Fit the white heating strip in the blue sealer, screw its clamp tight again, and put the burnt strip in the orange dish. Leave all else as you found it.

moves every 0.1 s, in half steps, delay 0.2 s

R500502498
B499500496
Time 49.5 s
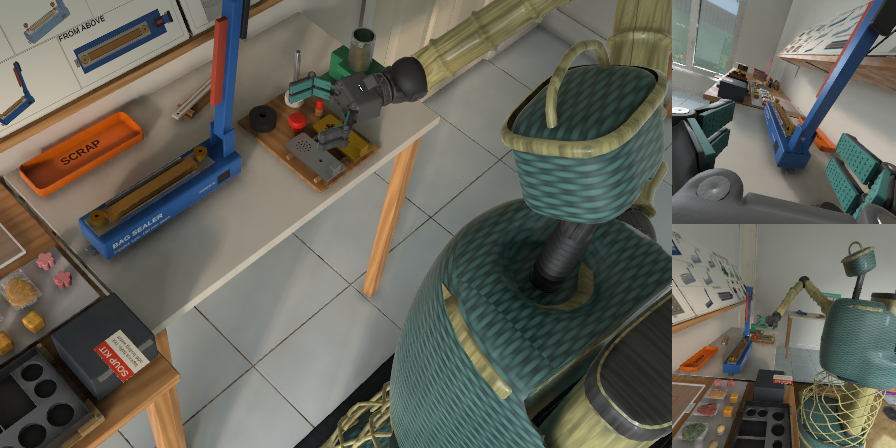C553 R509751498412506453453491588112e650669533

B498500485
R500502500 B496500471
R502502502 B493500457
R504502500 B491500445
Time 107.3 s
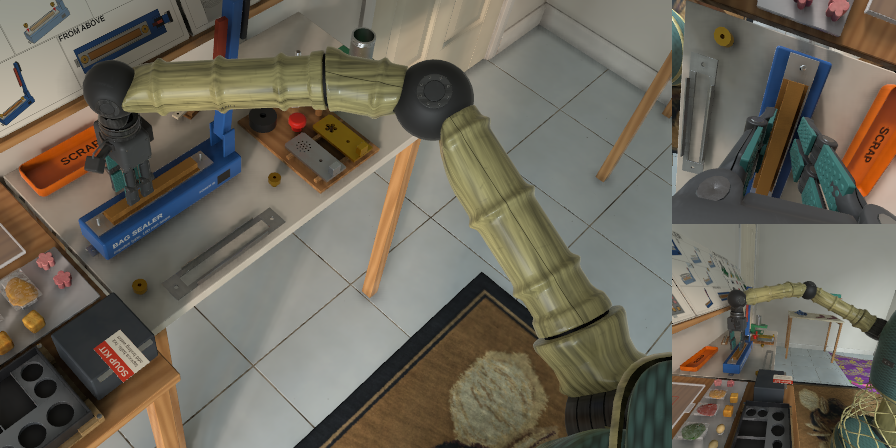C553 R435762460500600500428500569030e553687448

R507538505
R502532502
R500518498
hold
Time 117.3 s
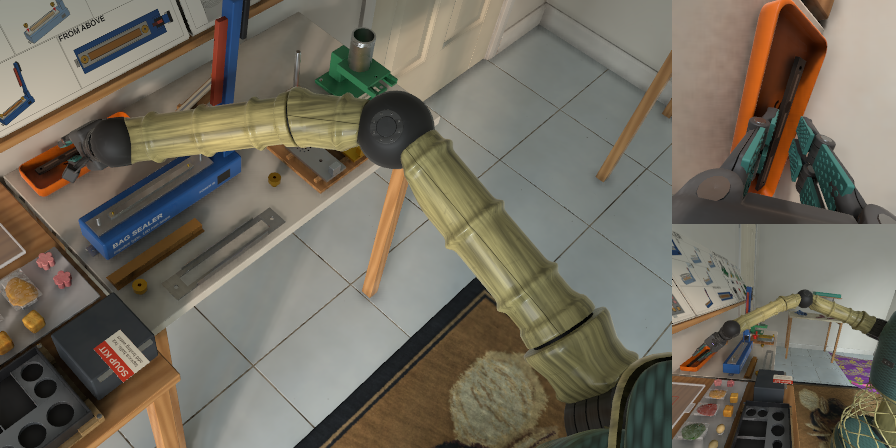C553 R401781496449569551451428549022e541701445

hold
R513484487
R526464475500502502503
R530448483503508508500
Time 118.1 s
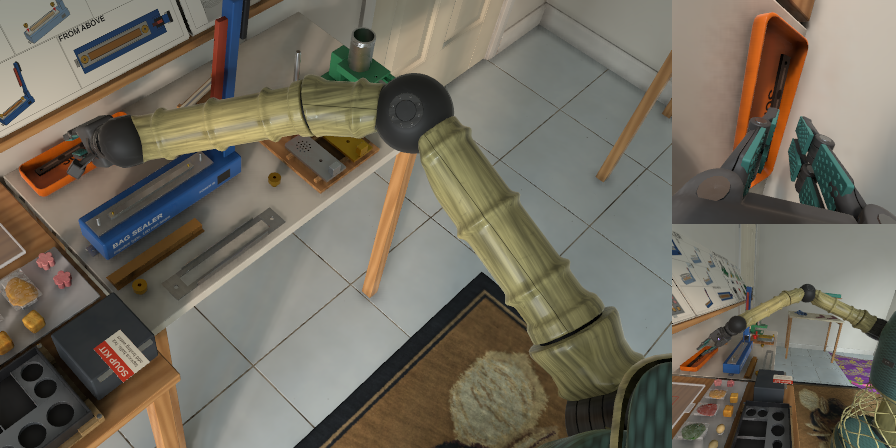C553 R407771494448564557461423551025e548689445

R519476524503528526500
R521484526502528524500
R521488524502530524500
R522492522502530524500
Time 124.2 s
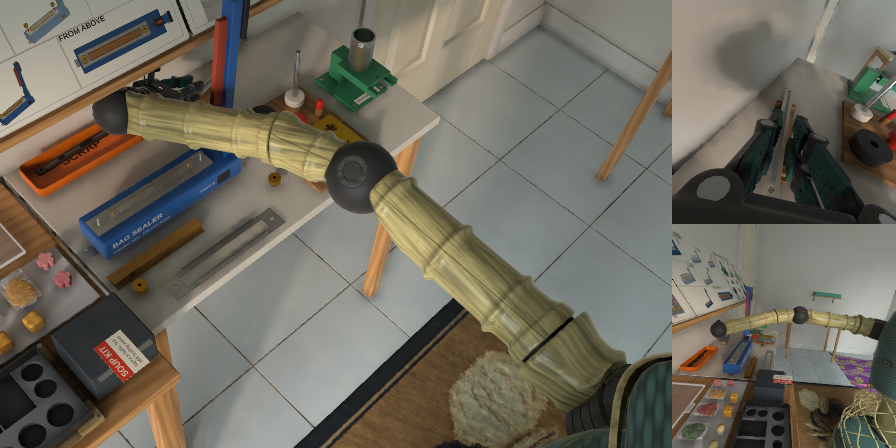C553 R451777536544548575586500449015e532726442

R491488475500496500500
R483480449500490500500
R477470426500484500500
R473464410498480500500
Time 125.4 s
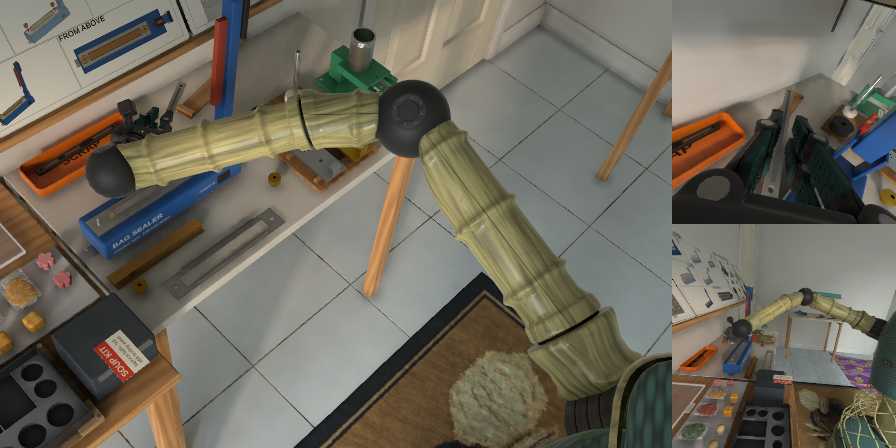C553 R443760491511544589599500488015e550694449

R547488405498484498500
R555488406496490498500
R559490412496494498500
R564494413494498499500
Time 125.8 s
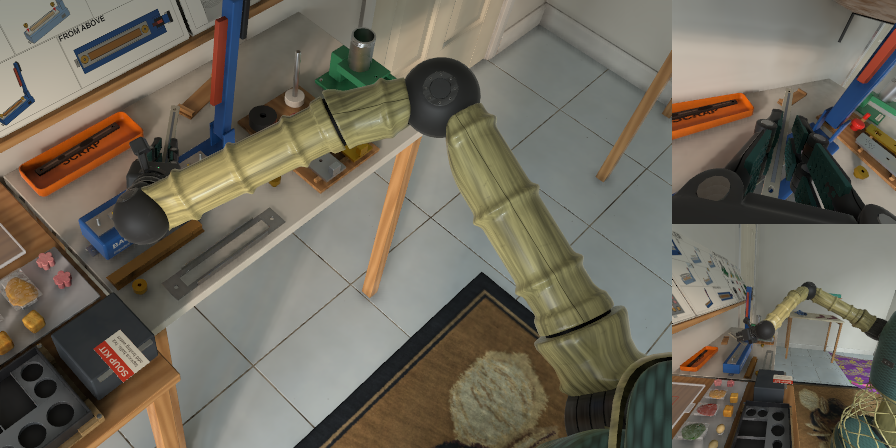C553 R450757472498543590600500502015e557687451

R567500425492508501500e520466494
R564510441488520501500e505446473
R548518473488528499500e490448465
R530522501488534499500e485464469
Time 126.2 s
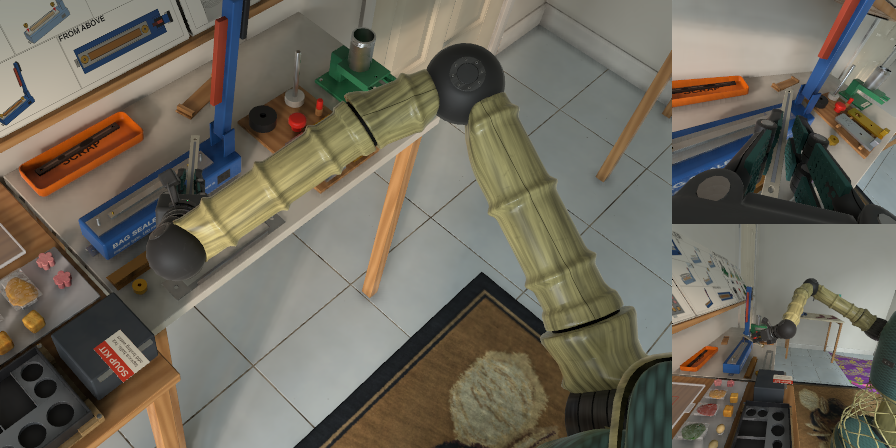C553 R465755453498548588600501502015e563678450

R520528520486538501500e481480476
R517530528488538503500e479484476
R518536536494536501500e476492480
R521546544500534498500e475508488
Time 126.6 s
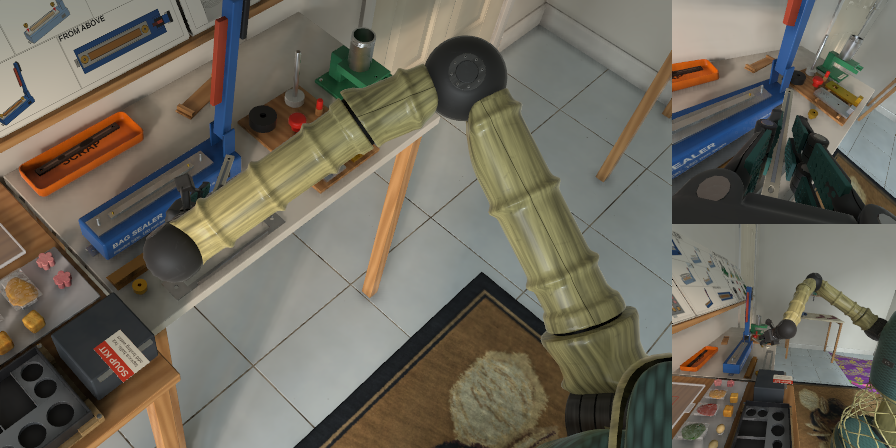C553 R472760454519556581597501477015e559673444

R522558554508526495500e464506478
R522562556513518493500e462510478
R516558539514510495500
R510556523510504497500
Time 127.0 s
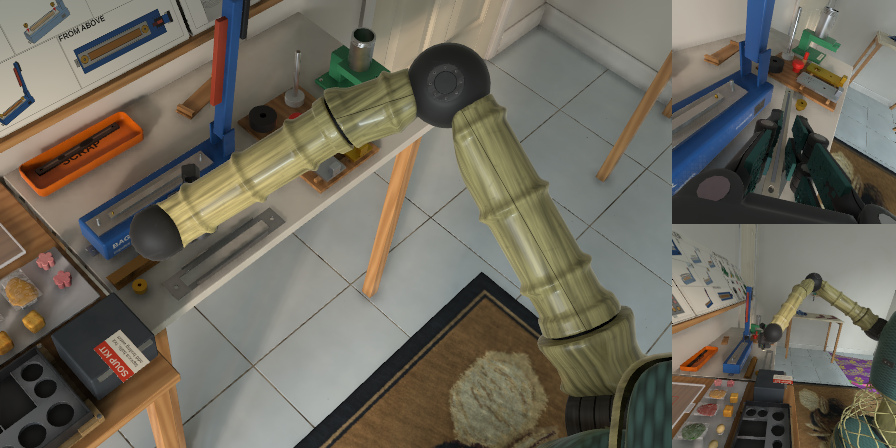C553 R476771464538554576590500456015e551675440

R503544510504500498500
R500528502500500498510
R500512498500500500500
hold
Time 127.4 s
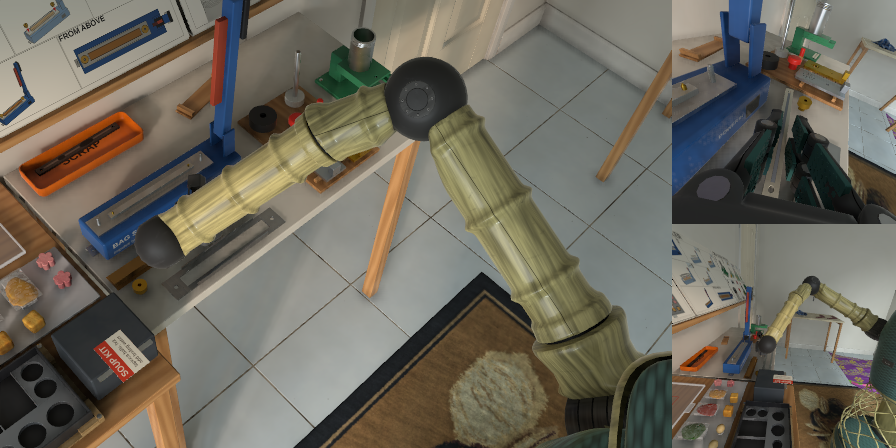C553 R478781469542548577588499453016e547681441

hold
R500502500
R502502504492500505500
R505502508483500510500
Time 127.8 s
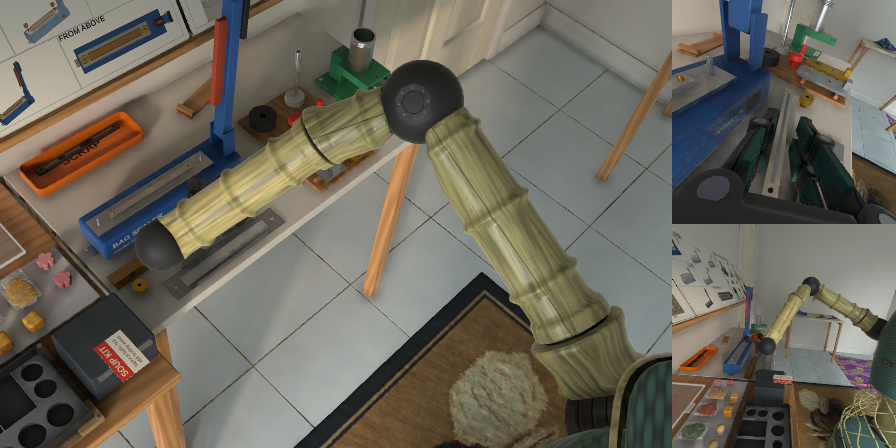C553 R478782468542548577588500453025e547681441

R507502511475500513500
R507502513471500515500
R510502515470500517500
R510500517468500517500
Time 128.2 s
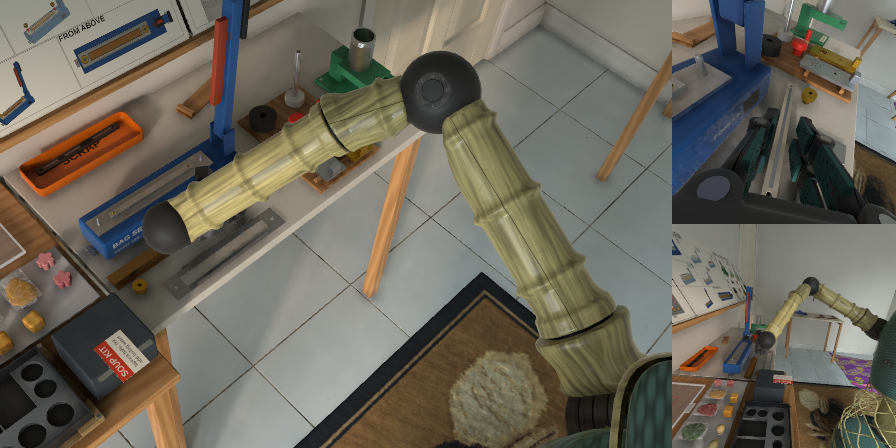C553 R479782471537564568588499453025e557681448

R510502517468500517500
R508504515468500517500
R510504515468500517500
R510504515470500517500
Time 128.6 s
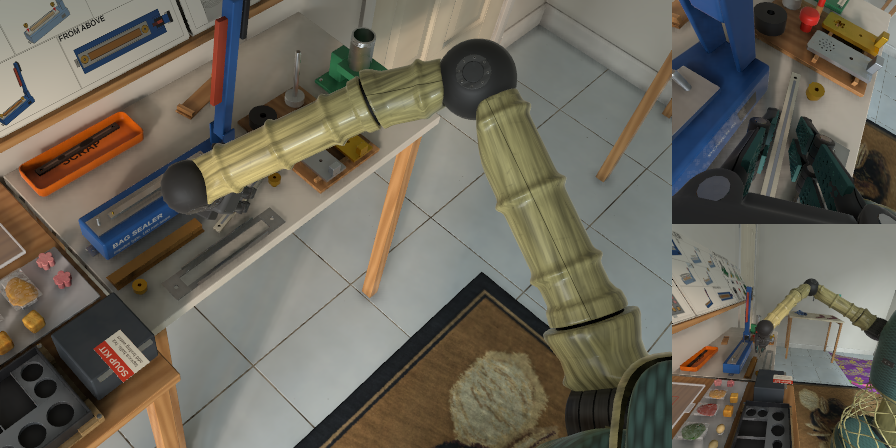C553 R481782474527582550588500453025e572683457

R510506515470500517500
R510506515468500517500
R510506515468500517500
R508508515468500517500
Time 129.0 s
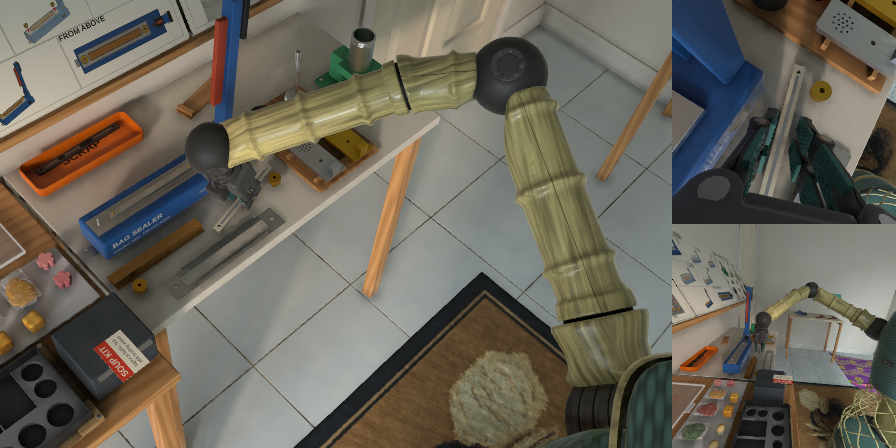C553 R483783478516594530588500453025e586688465

R507508513470500517500
R507508513471500515500
R507508509477500512500
R505510506485500510500
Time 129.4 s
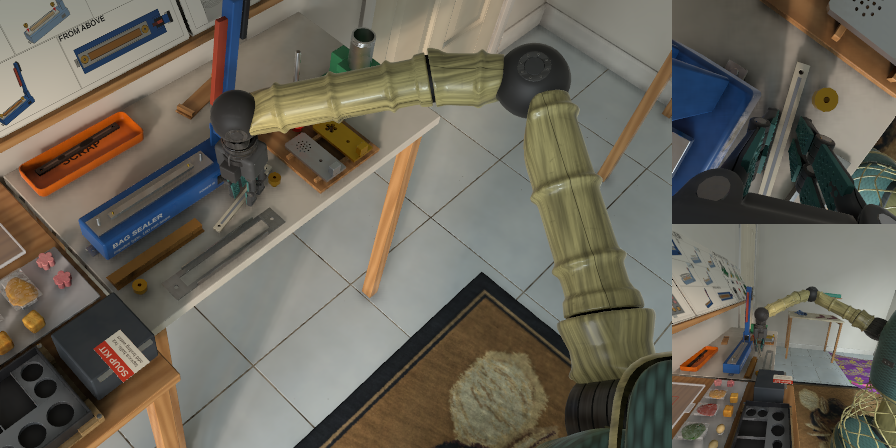C553 R484784480505599510588500453025e595694469

R502506502492500505500
hold
hold
R500502500500500500485
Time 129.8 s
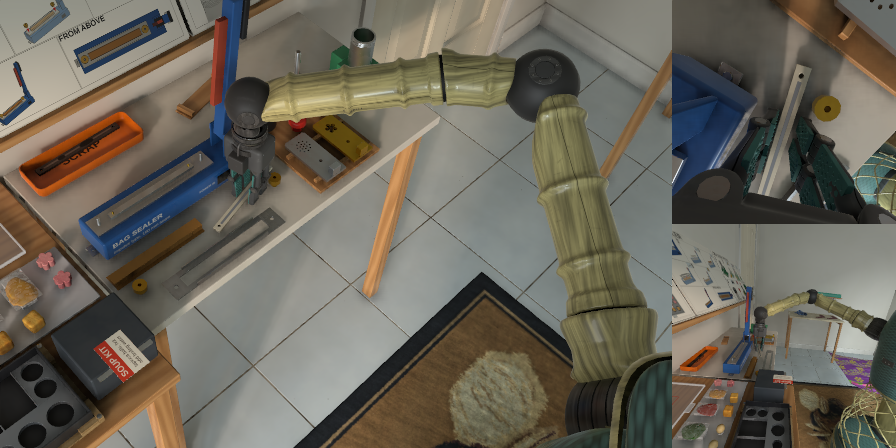C553 R485785482500600500588500453025e601698472

R500502500
hold
hold
hold
R500502498500502500494
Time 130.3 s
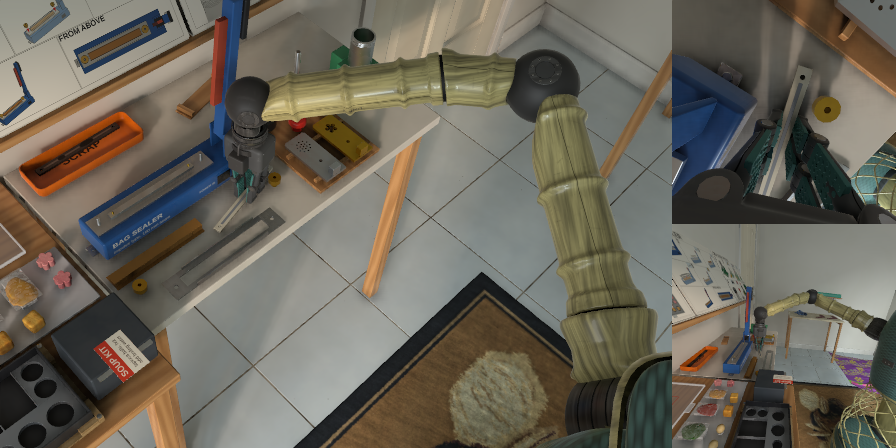C553 R485785482500600500588500453016e601698472

hold
R500502498500500500500
hold
R500498498
R497476494500498500500
R496454484500494500500
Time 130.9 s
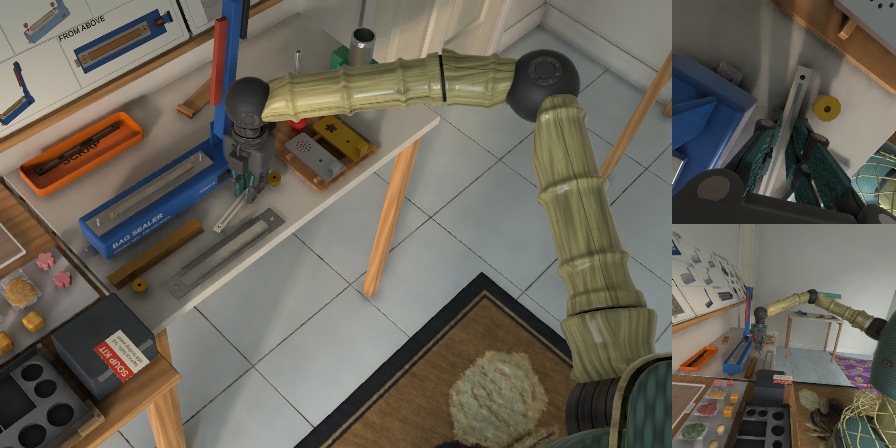C553 R485785482500600500588500452016e601698472

R490440459500482500500
R484442437500470500500e493476491
R476452438500464500500e485480489
R475466450500464498500e477486490
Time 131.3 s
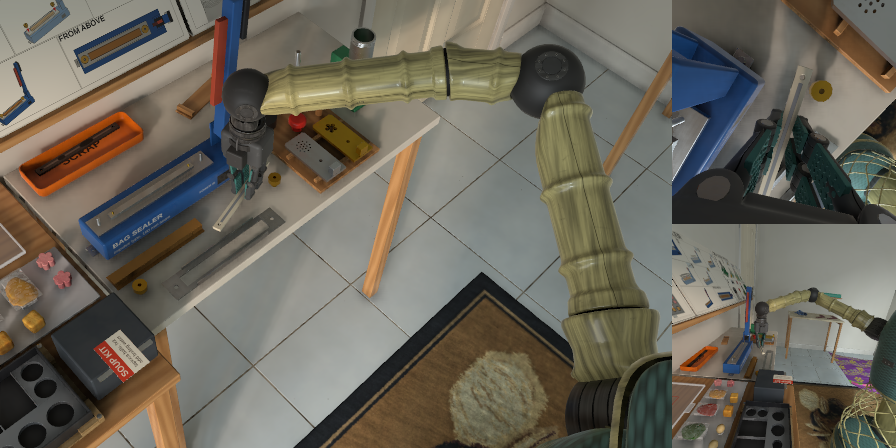C553 R483774474499600500593501464016e601694470

R470476465500464498500
R468486477500462500500
R466490483500462500500
R467492487500462500500
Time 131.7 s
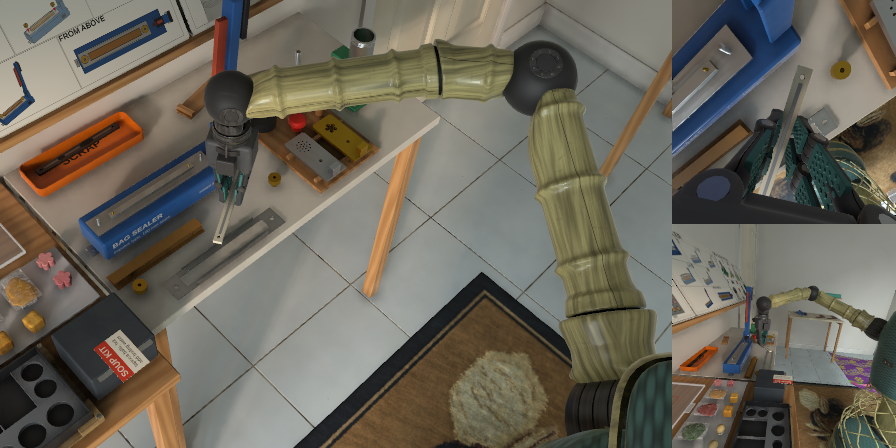C553 R477768466500600500600500491016e595692469

R467494489500462500500
R469494491500464500500
R471496493500464500500
R473498495500462500500
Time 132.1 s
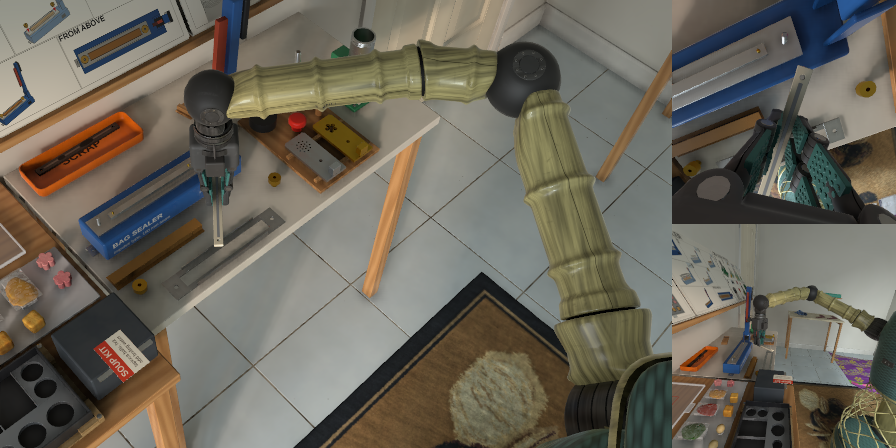C553 R470766464500600500598500519016e589692467

R476498498500462502500
R478496498500464502500
R480498498500464500500
R480500498500462500500
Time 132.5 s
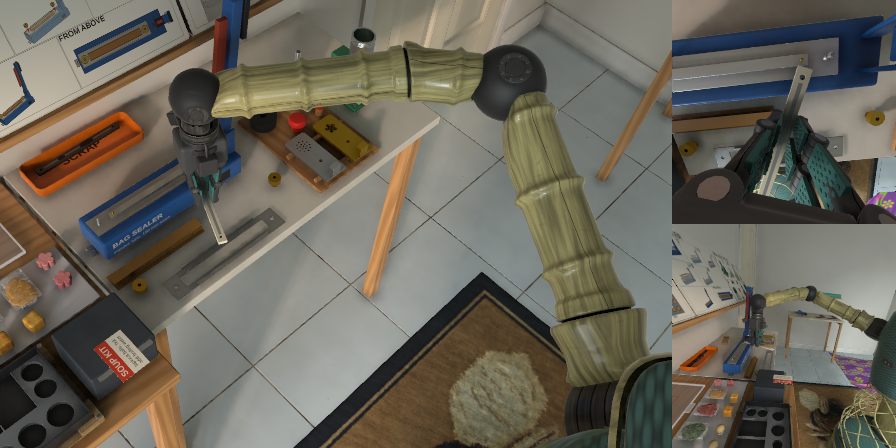C553 R465765463500600500589500545016e584693466

R480500498500462500500
R480496498500464500500
R478498498500462500500
R478500498500462500500
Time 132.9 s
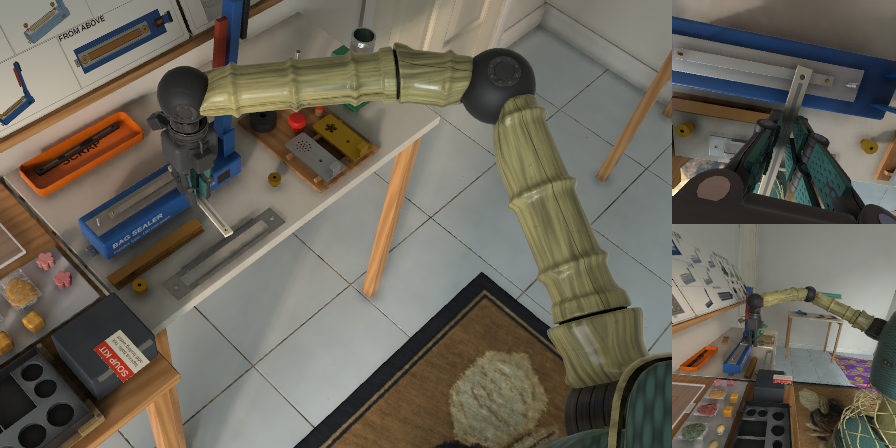C553 R461764463500600500575500566016e581694465

R480500500500462500500
R480498498500464500500
R480498498500464500500
R478498498502462500500
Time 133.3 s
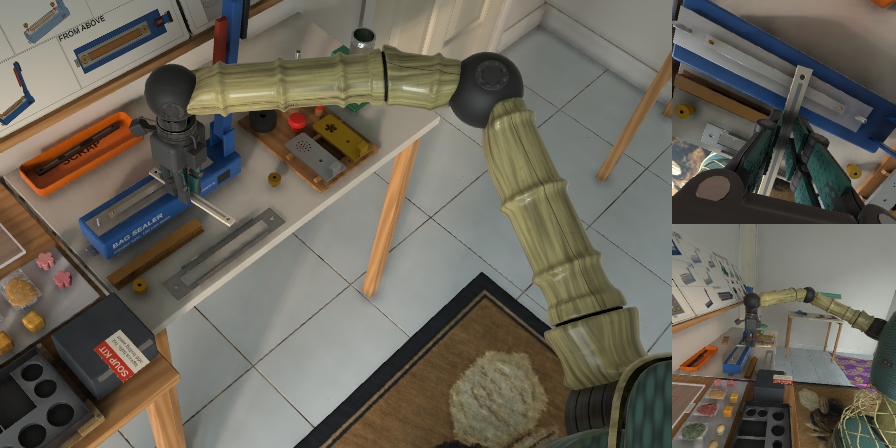C553 R456764463500600499551501586016e575696464

R480500500502462500500e481510496
R480500498500464500500
R482500498500464500500
R482498498500462500500
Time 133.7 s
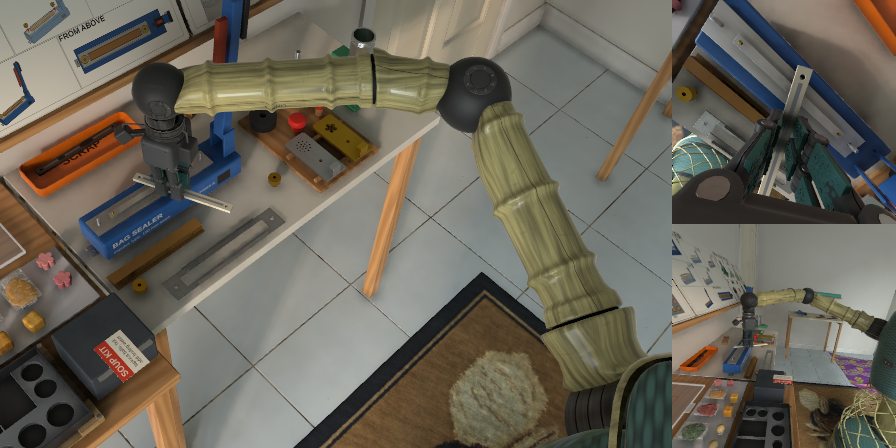C553 R452763463500600500528500596016e572697463

R484500498500462500500
R484502500500462500500
R484500502500464500500
R484500500500464500500
